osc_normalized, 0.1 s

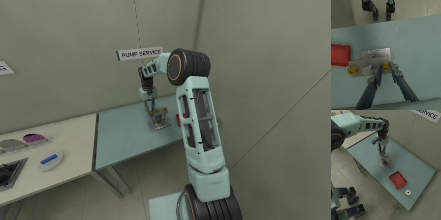R 595 114 168, 0 0 -100, -33 94 0, 26. Base. Camera 3 119 691, 74 -14 -66, -19 -98 0

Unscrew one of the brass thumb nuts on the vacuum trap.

[0.000, 0.000, 0.000, -0.001, -0.004, 0.332, 1.00, 0.000, 0.000, 0.000]
